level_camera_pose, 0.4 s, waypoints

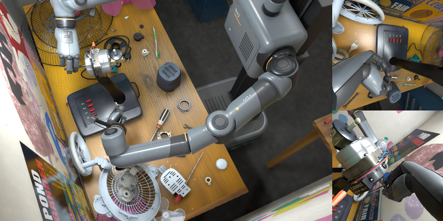R -281 986 555, -18 94 -29, 22 -24 -94, 1, tips 16 36 123, 24 54 124, 6 53 124, -14 43 56. L -130 1147 479, 27 23 93, 38 -92 11, 0, tips 17 -39 107, 24 -50 109, 6 -45 65, -13 -42 58. Base. Camera 1384, 3 93 38, 100 -4 0
R430746389482594471522476406001t500500500i500500500m500500500r500500500 L467787370527523593538408511000t500500500i500500500m500500500r500500500 B500500500

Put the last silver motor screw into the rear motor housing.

R430746389482594472522476406000t504530486i500490496m500483490 L471774378508475597509404475000t501497499i500504498
